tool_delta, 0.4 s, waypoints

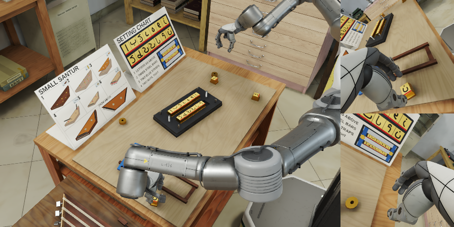R 265 880 1372, 0 100 1, -68 0 73, 40, tips 14 23 134, 26 79 135, 7 79 135, -11 43 71. L -58 951 595, 0 100 0, -31 0 -95, 41, tips 14 -22 134, 26 -79 136, 7 -80 135, -11 -43 71. Base. Camera 1843, 0 70 72, 100 0 0

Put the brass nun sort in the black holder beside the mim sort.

R500500500500500500501t500500500i500500500m500499500r500500500 L500499505500500500496t500497500i500503500m500503500r500499499 B500500500
